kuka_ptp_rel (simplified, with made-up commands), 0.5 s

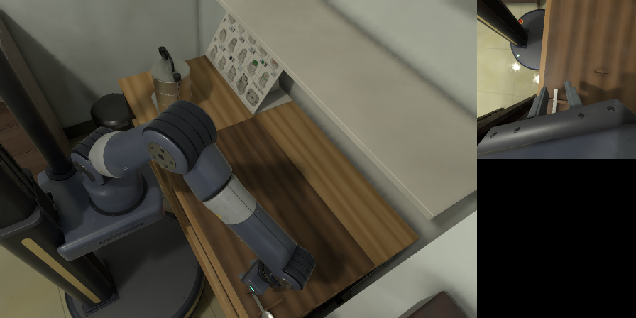R joints 62 51 74 3 77 6, 273 -381 75, -13 37 -92, 94 35 0, 34. Torso joints 453. Base. Camera 69 -564 907, 35 48 -80, 86 -51 7

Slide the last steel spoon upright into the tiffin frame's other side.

PTP_REL {A1 6.73, A2 11.51, A3 -19.64, A4 6.24, A5 15.62, A6 9.36}
